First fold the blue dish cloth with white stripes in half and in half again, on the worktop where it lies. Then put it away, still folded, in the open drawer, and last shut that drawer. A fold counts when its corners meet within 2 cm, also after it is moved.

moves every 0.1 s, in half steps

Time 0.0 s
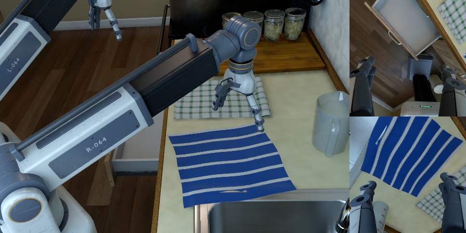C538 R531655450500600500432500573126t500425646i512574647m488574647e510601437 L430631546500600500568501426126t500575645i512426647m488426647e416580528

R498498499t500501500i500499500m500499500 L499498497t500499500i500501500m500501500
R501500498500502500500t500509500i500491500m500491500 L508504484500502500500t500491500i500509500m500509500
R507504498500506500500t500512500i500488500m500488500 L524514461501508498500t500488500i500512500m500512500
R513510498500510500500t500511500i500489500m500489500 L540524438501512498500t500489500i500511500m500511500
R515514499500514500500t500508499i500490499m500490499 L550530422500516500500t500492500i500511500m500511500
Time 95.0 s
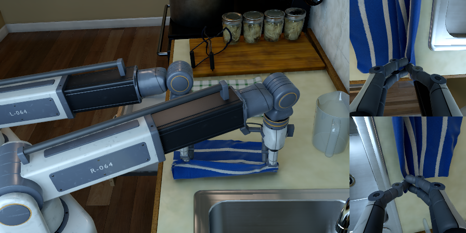C538 R550676427502599513510487599000t500495643i512503644m488507645e524619412 L494677433502600492490492401000t500504643i512493646m488495645e468618439

R497512539518500496500 L497514539520500496500
R499508542518500496500 L499508542523500495500
R498508544518500498500 L499508542523500495500
R500506544518500498500 L498508544523500495500
R500506544518500496500 L498508544523500495500
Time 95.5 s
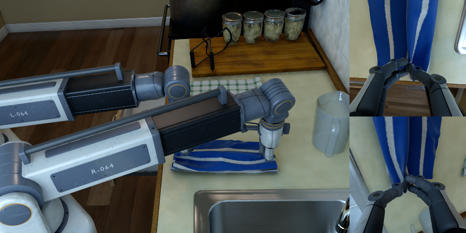C538 R550680439505596529509471595000t500495643i512503644m488507645e523623414 L495680445506599512490513401000t500504643i512493646m488495645e466621439

R499506542516500495500 L499506542520500496500
R498506537516500497500 L499506535520500496500
R499502523 L499502523
hold
hold
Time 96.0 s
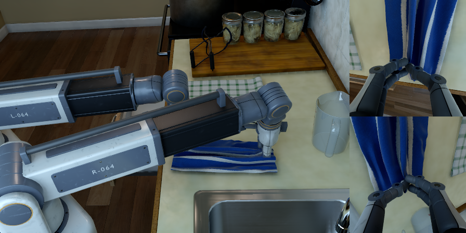C538 R550681446507593537509463592000t500495643i512503644m488507645e522626415 L495682452508597523490523403000t500504643i512493646m488495645e464624439

hold
hold
R498500512503500499500 L498500512506500500500
R498502525 L499504523513498500500
R499504534504500499500 L498506531515498501500
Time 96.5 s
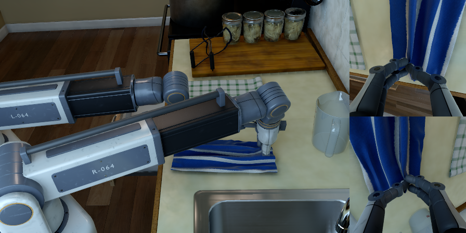C538 R550681449507592538508462592000t500495643i512503644m488507645e522627416 L495682455508596528491529405000t500504643i512493646m488495645e464625438

R500504532 L499506529515498501500
R499506527 L497506527513500500500
R498506525498500499500 L499506523510500501500
R497508514487500500500 L497508516497500503500
R498510506478500503500 L498512506482500504500
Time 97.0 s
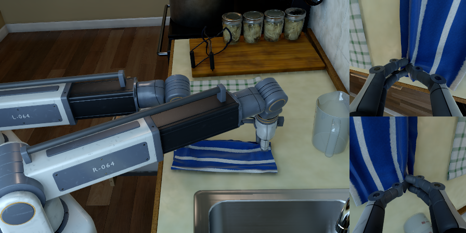C538 R551684454507594534509465593000t500495643i512503644m488507645e523628423 L495685460506595532491532406000t500504643i512493646m488495645e465628440

R498512499471500505500 L498514499473500504500
R499510497473500506500 L499514497473500504500
R499506497482500504500 L499508497482500502500
R498500499491500501500
hold
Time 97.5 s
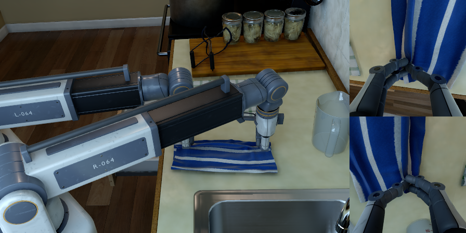C538 R551686454504598519510481598000t500495643i512503644m488507645e525628431 L495688459504598518490518402000t500504643i512493646m488495645e467628447

hold
hold
hold
R496476492498500499500 L498476493494500498500
R497454484496500501500 L496454486490500499500
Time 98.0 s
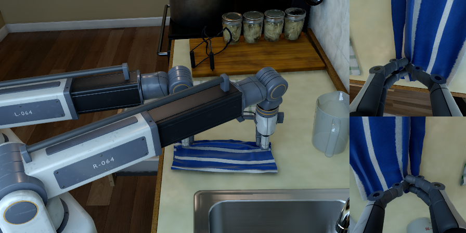C538 R551685453504598518510481598000t500495643i512503644m488507645e525627431 L495687459504599517490517402000t500504643i512493646m488495645e467627448

R496438480494500500500 L496436482486500497500
R499436478494500500500 L496434482486500497500
R497434478492500499500 L498432480484498497500
R498432474 L498432476484498499500
R498428470494500500500 L498430470485500499500
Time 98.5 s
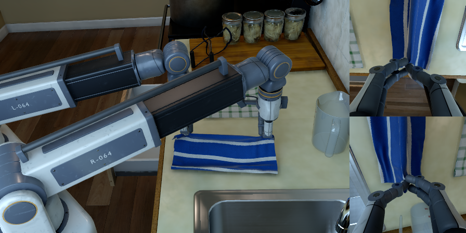C538 R550670448504599513510487599000t500495643i512503644m488507645e525614430 L495671454506600504491504400000t500504643i512493646m488495645e466613450

R498424463 L497424465489500501500
R496422461496500501500 L496422461489500502500
R496424456 L498422457489500502500
R497430453496500501500 L496428454489500502500
R496444448496500501500 L498440451489500502500
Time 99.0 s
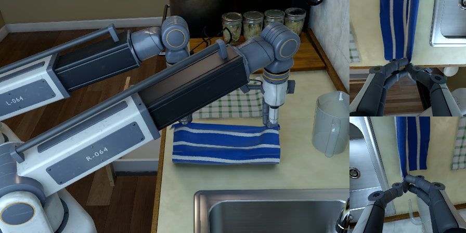C538 R550650436504600509510491599000t500495643i512503644m488507645e525598423 L494651442504600493491494401000t500504643i512493646m488495645e467598446

R496482444493500502500 L497478446489500502500
R496522444491500501500 L496518442489500501500
R495548446491500501500 L496546442491500501500
R496552448491500501500 L495552446491500501500
R494548454493500502500 L497550453493500502500
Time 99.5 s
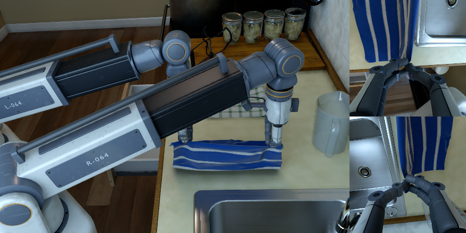C538 R549658422502600503510497599000t500495643i512503644m488507645e524602414 L494658428502599485492485401000t500504643i512493646m488495645e468602439

R495546458493500502500 L495546458496500501500
R496542463491500501500 L496544461496500501500
R497542465491500501500 L496542463
R496538467492500499500 L497540465
R495534471494500500500 L498534470498500499500
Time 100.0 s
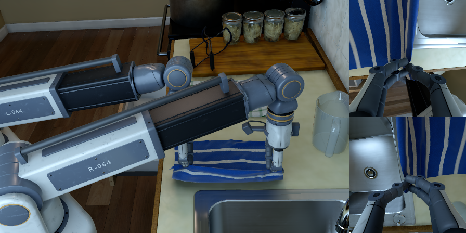C538 R549669413501600496510504599000t500495643i512503644m488507645e524612409 L494669419502599483492483402000t500504643i512493646m488495645e467612432

R498520482 L498520482
hold
hold
hold
hold
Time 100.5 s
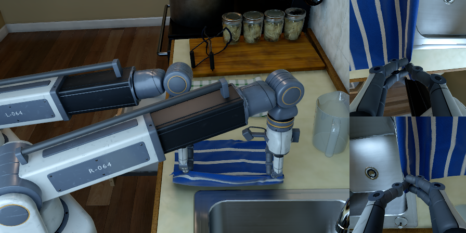C538 R549671411501600495510505599000t500495643i512503644m488507645e524614408 L493671417502598482491482402000t500504643i512493646m488495645e467614431

hold
hold
hold
hold
R499510510504498501500 L499512510502500501500
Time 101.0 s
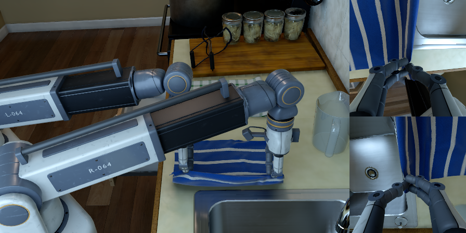C538 R549671412501600495510505599000t500495643i512503644m488507645e524614408 L494671417502598482491482402000t500504643i512493646m488495645e467614431

R501524522508496501500 L502528518504498501500
R502532530511496499500 L504536525505498504500
R501528534513496500500 L503534528507498504500
R499524540515496499500 L501528536512498502500
R500518544516498497500 L501522542515498499500
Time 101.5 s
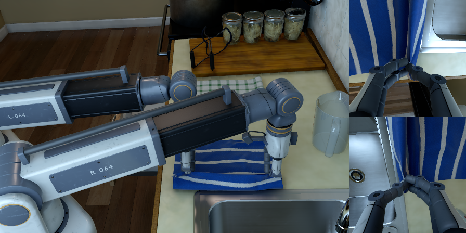C538 R550679420501600506506494600000t500495643i512503644m488507645e525620409 L495680425500599489493489401000t500504643i512493646m488495645e469620433

R499514548518500498500 L499514546518500498500
R500510549518500498500 L499510548518500496500
R500506549518500496500 L499504548520500496500
R499502548516500495500 L499502548521500494500
R497500546516500497500 L499500546523500495500
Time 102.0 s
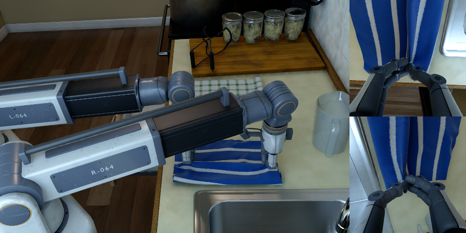C538 R550681433504598520506480598000t500495643i512503644m488507645e524624412 L495682437503600505493506400000t500504643i512493646m488495645e468623435

R499500546518500498500 L498500544525500496500
R499500546518500496500 L498500544525500496500
R499498546516500495500 L498500544525500496500
R498498544516500497500 L498500544525500496500
R499498540515500499500 L500500538523500495500
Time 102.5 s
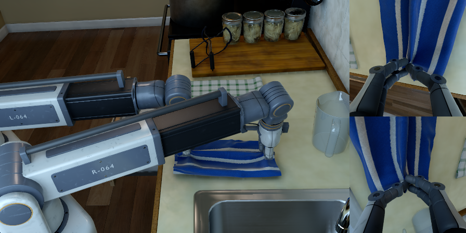C538 R551682445506594534505466594000t500495643i512503644m488507645e523626415 L496682449507596526494527404000t500504643i512493646m488495645e466625435

R498498525 L498498525514500496500
R499496510505500497500
R497496501
L498498499
hold
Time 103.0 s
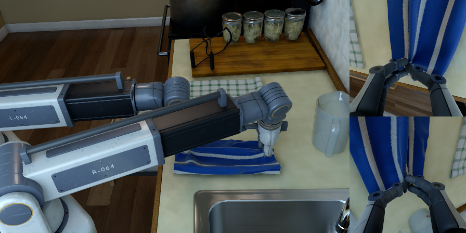C538 R551682447507593537505463593000t500495643i512503644m488507645e523627416 L496683451508595530494531405000t500504643i512493646m488495645e465625434

hold
hold
R499500510 L497502508506498500500
R499504521504498499500 L497506516513496498500
R499506527505496497500 L498508518515494499500
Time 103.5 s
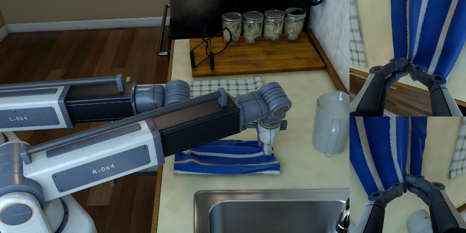C538 R551683450507592539504461592000t500495643i512503644m488507645e523627417 L496684453508593535496536407000t500504643i512493646m488495645e465627434

R501506523505496497500 L499508516511496499500
R498506518496498499500 L499508510497498501500
R499508510487500502500 L498506506484498503500
R498506506478500503500 L497506501475498504500
R499506502473500504500 L497506501473500504500
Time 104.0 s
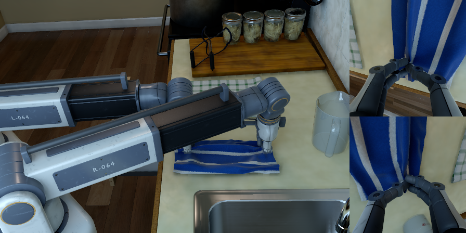C538 R552685453506595530503470595000t500495643i512503644m488507645e524628423 L496686455505596527497528404000t500504643i512493646m488495645e467628438

R498506499471500505500 L497508501473500504500
R498506499473500506500 L498506499476500502500
R498504499482500502500 L498504499484500503500
L498500499
hold
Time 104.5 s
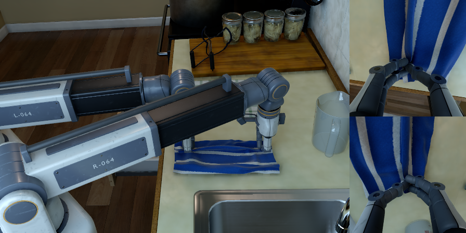C538 R551687452503599515504485599000t500495643i512503644m488507645e527628432 L496688454502599514497514401000t500504643i512493646m488495645e469628445

R498496499500500500500
hold
hold
hold
R498500499
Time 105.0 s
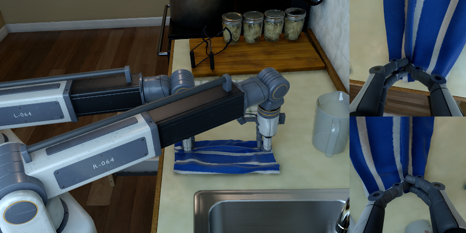C538 R551687452503599515504485599000t500495643i512503644m488507645e527628432 L496688454502599514497514401000t500504643i512493646m488495645e469628445

L498500499
R498502499 L498502499
R498502499
R498502499
R498500499
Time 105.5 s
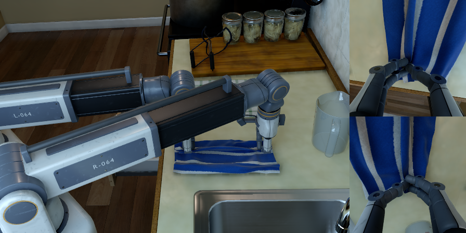C538 R551688452503599515504485599000t500495643i512503644m488507645e527629432 L496688454502599514497514401000t500504643i512493646m488495645e469628445

R497500501 L497500501
R497500501
L497500501
hold
hold
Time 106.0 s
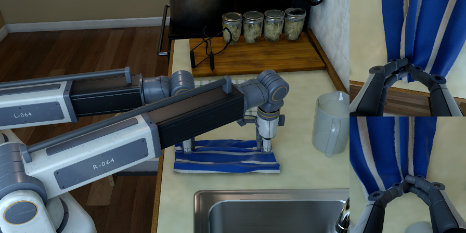C538 R551688452503599515504485599000t500495643i512503644m488507645e527629432 L496689454502599514497514401000t500504643i512493646m488495645e469628445

hold
R498498499 L498500499
R498500499
hold
R498500499 L498498499
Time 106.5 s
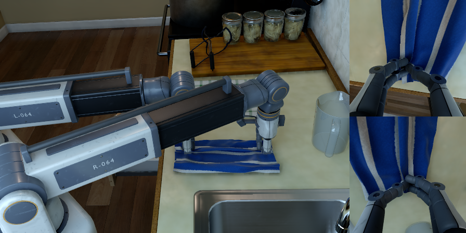C538 R551688452503599515504485599000t500495643i512503644m488507645e527629432 L496689454502599514497514401000t500504643i512493646m488495645e469629445

L498500499
R498502499 L498502499
hold
hold
hold
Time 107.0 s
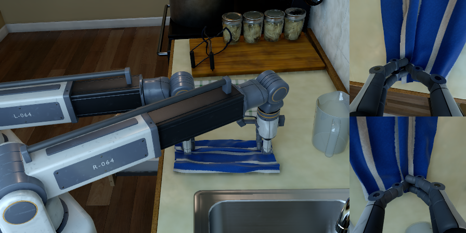C538 R551688452503599515504485599000t500495643i512503644m488507645e527629432 L496689454502599514497514401000t500504643i512493646m488495645e469629445

hold
L500502500
hold
hold
hold
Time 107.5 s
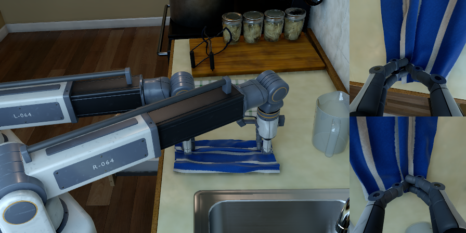C538 R551688452503599515504485599000t500495643i512503644m488507645e527629432 L496689454502599514497514401000t500504643i512493646m488495645e469629445

hold
hold
hold
R499500502499500502500m500493497 L499500504i500508497m500506498
R500498506498500506500t500502499i500500501m500496499 L499498508497502503500t500497499i500504498m500502499
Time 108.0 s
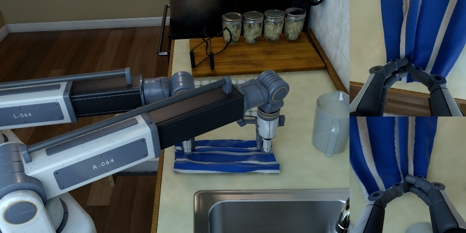C538 R551688452502599515504485599000t500495643i512503644m488507645e527629432 L496689455502599514497514401000t500504643i512493646m488495645e469629445

R501498511496500505500t500495502i500506502m500502501 L501498511494502504500t500505501i500498500m500496501
R499500510494500504500t500493503i500508503m500505502 L501500511493500502500t500508502i500495501m500493502
R497502508493500502500t500489503i500511502m500508501 L499500508494500500500t500512502i500492501m500490502
R497502508t500489503i500507501m500509501 L497502508494500500500t500511503i500492502m500490502
R498502506496500501500t500488503m500508501 L498502506t500511503i500496501m500494501
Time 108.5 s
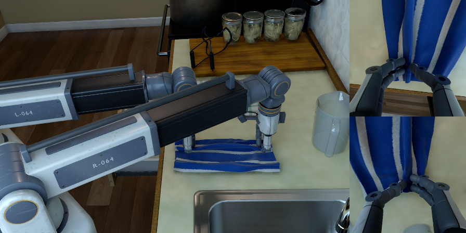C538 R552688454500599511504489599006t500490644i512513646m488513646e529629436 L496689457501600509496509401008t500511644i512487646m488487647e470629450

R497502503496500501500t500489503 L497502501496500501500t500510503m500498500
Rt500490503m500500501 L498502499
Rt500491503m500498500 Lt500509503
R499504497t500498501i500498499m500498499 Lm500501500
Rt500505499i500495498m500495498
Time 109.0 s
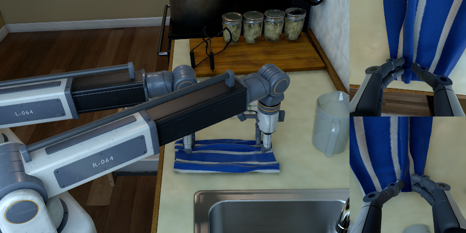C538 R551688455500600509504491600011t500485644i512513646m488515646e529628438 L496689457501600507496507400013t500516645i512486647m488485647e470628451

Rt500509497i500492497m500493497
hold
Ri500496499
R498500499t500500501i500500501m500500501 L498502499t500507503
Rt500498501i500502501m500501501
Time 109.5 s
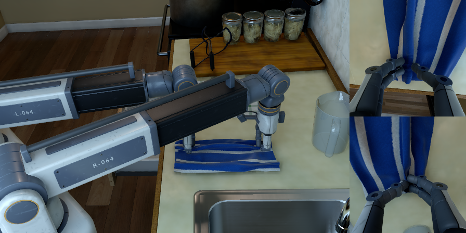C538 R551689455500600509504491600000t500493642i512507644m488509644e529629438 L496689457500600507496507400013t500516645i512486647m488486647e470628451

R498502499t500497502i500502501m500502501
Lt500507502i500499500m500499500
R500502500498500499500t500496502i500502501m500502501 L498502499t500508502i500498500m500497500
R499502502496500499500t500495502i500503501m500503501 L497502501497500501500t500507502i500499500m500499500
R499502504496498501500t500488503i500510502m500508502 L499502504496500501500t500510501i500496499m500496500
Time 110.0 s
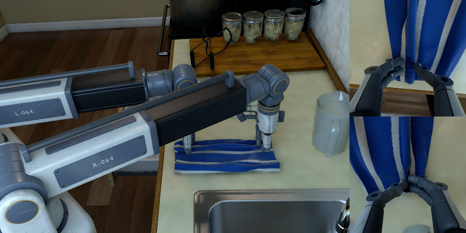C538 R552688455501600508504492600001t500492643i512509645m488511645e529629438 L496689457500600506496506400018t500519646i512484647m488484647e470628452

R498502506496500501500t500490503i500508502m500506502 L498502506t500507501i500499500m500499500
R500502506496500501500t500484503i500513502m500512502 L498502506498500499500t500511500i500494500m500494500
R500504506t500487503i500509501m500508501 L498502506t500507500i500498500m500498500
R498504506498500499500t500482502i500514500m500514501 L500502506497500501500t500510500i500494500m500494500
R498504506498500499500t500483502i500511500m500512500 L501502504
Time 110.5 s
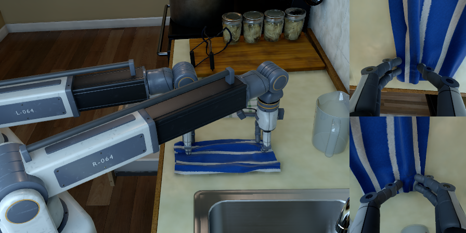C538 R552688457500600505504495600027t500479644i512523646m488523646e529629441 L496689459500600503496503400034t500529646i512479647m488479647e470628454

Rt500484502i500510500 L499502502
Rt500487502m500506500 Lt500502500
Rt500502501i500497500m500496500 Lt500496499i500505499m500504499
R499506497500500500500t500511498i500490498m500489498 Lt500489498i500509498m500509498
Rt500516496i500486497m500485497 Lt500484496i500512497m500512497
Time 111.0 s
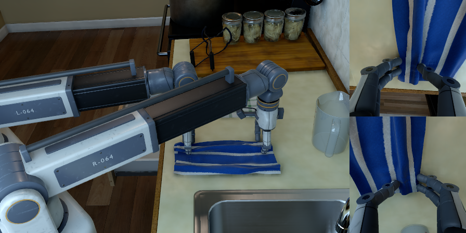C538 R552688456500600504504496600028t500478644i512524645m488523645e529628442 L496689459500600503496503400026t500525645i512482646m488482645e471628455

Rt500499501i500500501m500500501 Lt500486496m500510497
Rt500500501i500499501m500499501 Lt500493498m500506499
Rt500502501i500497500m500497500 Lt500500501i500502501m500501501
Rt500502501i500496500m500497500 Lt500503503i500499502m500499502
Rt500500501i500498500m500499500 L498500499t500504502
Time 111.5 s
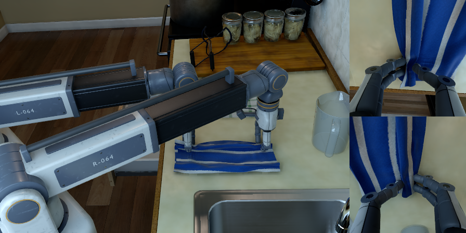C538 R552688456500600504504496600017t500484643i512519645m488518645e529629442 L496689459500600503496503400013t500518644i512488645m488488645e471629455

R499500502t500499501i500499500m500500501 L497502501t500502501i500500501
R499502502 Lt500501501
Rt500498501i500500501 Lt500502501
Rm500501500 Li500499500
R499502502t500497501i500501500 L499502502t500503501i500498500m500499501
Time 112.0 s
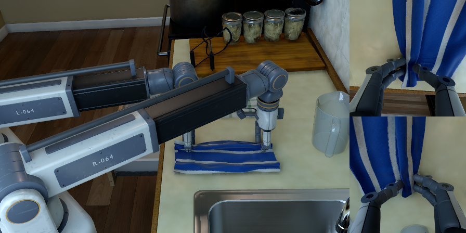C538 R552688457500600504504496600018t500483643i512519646m488518646e529629442 L496689459500600503496503400014t500518644i512488646m488487646e471629455

R497502508t500491502i500507501m500507501 L500502506t500508501i500491501m500491501
R498500512t500483502i500515501m500515501 L498500512t500516501i500481501m500481501
R499500515t500479502i500518501m500518501 L499500515t500519501i500477500m500477500
R500498513t500480501i500514500m500514500 L498496512t500518501i500482500
R499490508t500483501 L499490508t500514501
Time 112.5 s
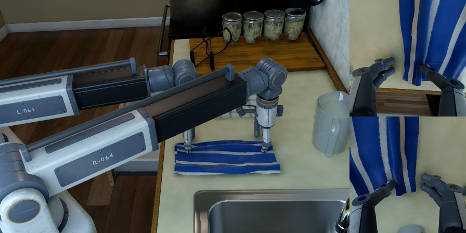C538 R552688460500600504504496600055t500464645i512536647m488536647e529628444 L496689462500600503496503400056t500537645i512465647m488465647e471628457

R498482506t500487500 L499480504t500510501m500496500
R497466503t500495501 L499466502t500503500
R497458501t500507500i500494500m500494500 L498458499t500493500i500506500m500506500
R498456499t500512500i500488500m500488500 L496456499t500488500i500512500m500512500
R499464497t500512500i500488500m500488500 L497464497t500488500i500512500m500512500
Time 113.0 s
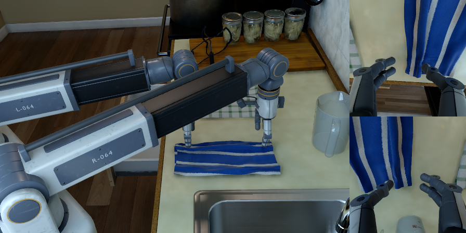C538 R552680460500600504504496600050t500464645i512531647m488530647e530622445 L496681463500600503496503400048t500535646i512470647m488470647e471622457

R499478497t500512500i500493500m500495500 Lt500488500i500506500m500506500
R498490499t500510500i500494500m500495500 L498492499t500495500i500505500m500505500
Rt500505500 Lt500495500i500504500
Ri500498500m500498500 Lt500498499i500503499
Rt500501500i500499500m500499500 Lt500498500i500502500
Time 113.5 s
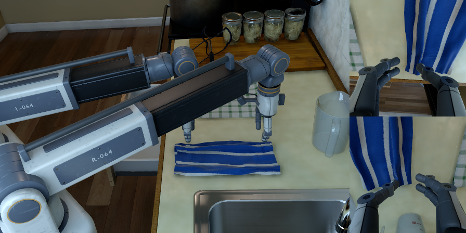C538 R552678460500600504504496600033t500474646i512524647m488524647e530620445 L496679463500600503496503400033t500526645i512476647m488476647e471620457

R496502486t500502500m500499500 L492504485t500496499i500503499m500503499
R496512469497500501500 L486512468498500499500t500500501i500500501m500501500
R495520458 L481520456t500497499i500502499m500503499
R496524463 L481526458t500500501i500499500m500499500
R496528475498500499500 L487530468499500497500
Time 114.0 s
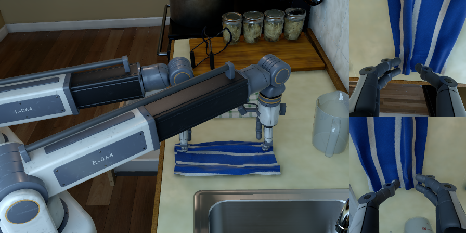C538 R551683453500600503504497600030t500476646i512524647m488523647e529623440 L493684454500600503496503400029t500524645i512478646m488478646e468624452

R498530489 L492530485
R499522496 L497522497
hold
L498500499
hold
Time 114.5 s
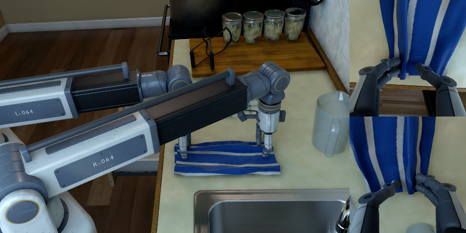C538 R552687452500600502504498600030t500476645i512524647m488523647e529627439 L493688453501600502496502400030t500524646i512477646m488477646e466628450

hold
hold
R497500501 L498500499
hold
R496502499 L498502499
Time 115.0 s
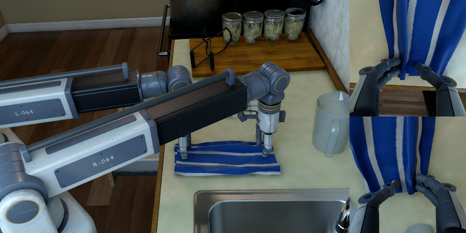C538 R552687452500600502504498600030t500476645i512524647m488523647e529628439 L493689453501600502496502400030t500524646i512477646m488477646e467628450

R496502499 L497502501
R498502499 L497502501
R498502499 L497502501t500500499
R498504499i500499500 L498502499
hold
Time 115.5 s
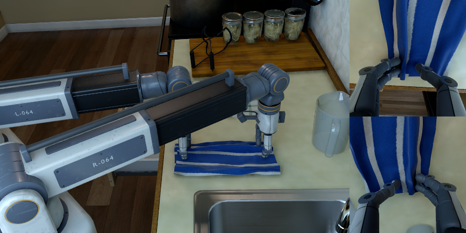C538 R551688452500600502504498600030t500476645i512523647m488523647e529628439 L493689453501600502496502400030t500524645i512477646m488477646e466628450

hold
Ri500499499
R498502499 Lt500497500i500502500m500502500
Rt500499500 L497502501t500494498i500505499m500505499
Lt500491497i500507498m500507498
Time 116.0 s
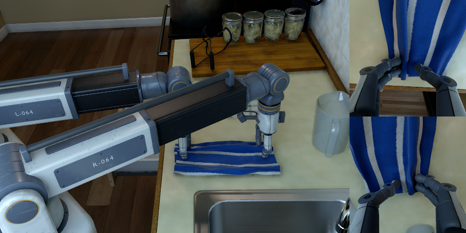C538 R551688452500600502504498600030t500476645i512522646m488523647e529628439 L493689453501600502496502400024t500521644i512480646m488479646e466629450

Lt500493498i500505499m500505499
Ri500501501 Lt500498500i500502500m500502500
Rm500499500 Lt500502502i500500501m500499501
Rt500499501 Li500499501
Lm500499501
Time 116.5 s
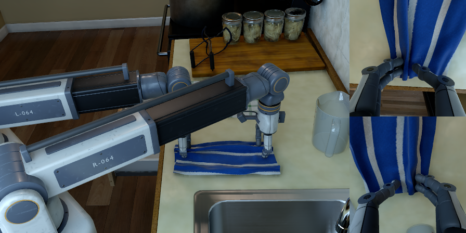C538 R551688452500600502504498600030t500476645i512523647m488523647e529628439 L493689453501600502496502400018t500517644i512483645m488482645e466629450

Lt500502501
R497502501t500493501i500507500m500506500 Lt500503501i500498501m500498501
R499502504t500482500i500517499m500517499 L499500502t500513502i500488502m500488502
R498502506t500470499i500528498m500528498 L498500506t500528502i500473502m500473502
R498502506t500462497i500535497m500536497 L497500508t500534501i500467501m500467501
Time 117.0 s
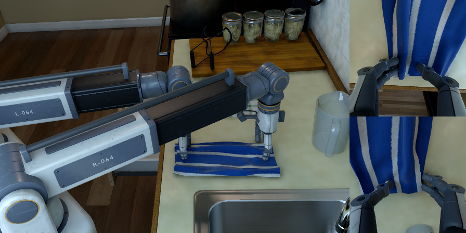C538 R551688453500600502504498600068t500457645i512542646m488542646e529628439 L493689454501600502496502400047t500533646i512469647m488469647e466628451

R498500506t500466496i500524498m500526498 L497500508t500531499i500469499m500470499
R499500508t500477495i500507500m500508500 L499502508t500523498i500475498m500476498
R499498508t500489497i500496501m500496501 L499500508t500516497i500486498m500486498
R497496508t500509503i500494502m500494502 L497496508t500509498i500499499m500498499
R498496506t500515504m500496501 L497496508i500504500m500504500
